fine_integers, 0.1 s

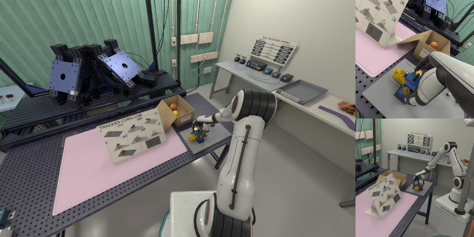R 633 -35 78, -13 16 -98, 77 64 0, 63, tips 19 9 176, 22 124 178, 9 62 105, -14 58 94, -30 55 84. Base. Camera 24 153 848, 71 -2 -71, -3 -100 0
63273,-3511,7811,-12452,-26713,-1341,6251,1888,905,17638,2218,12390,17764,914,6181,10500,-1438,5756,9359,-3042,5524,8442,0,0,0

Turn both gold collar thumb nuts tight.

63236,-3545,7736,-15446,-25210,-1652,5844,2111,1149,17664,2118,12090,17764,916,6153,10444,-1452,5819,9281,-3004,5556,8409,2,-6,-1
